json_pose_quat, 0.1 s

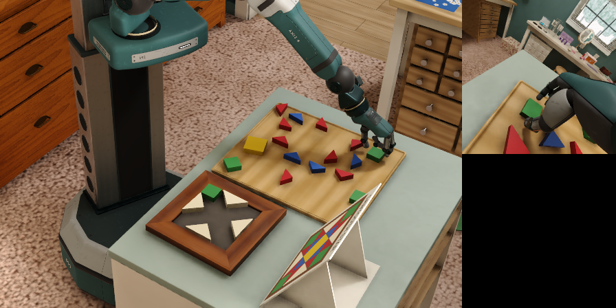R 651 433 38, -4 15 -99, 92 40 2, 30, tips 15 16 124, 15 77 126, 7 43 74. Base. Camera 1789 -756 1352, -64 41 -65, 51 86 4
{"arm": {"position": [0.651, 0.433, 0.038], "rotation": [0.056, -0.545, -0.835, -0.051], "gripper": 0.030, "thumb": [0.015, 0.016, 0.124], "index": [0.015, 0.077, 0.126], "middle": [0.007, 0.043, 0.074]}, "base": [0.000, 0.000, 0.000]}

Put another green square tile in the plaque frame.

{"arm": {"position": [0.651, 0.434, 0.028], "rotation": [0.056, -0.544, -0.835, -0.052], "gripper": 0.022, "thumb": [0.016, 0.021, 0.124], "index": [0.015, 0.071, 0.125]}}
